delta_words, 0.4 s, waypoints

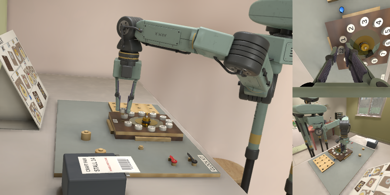R -39 300 1094, 0 100 0, 100 0 1, 21. Base. Camera 383, 3 24 97, 99 -11 0

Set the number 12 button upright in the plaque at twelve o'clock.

R right 3 down 11 near 15 ccw 10 close 21 B500500500
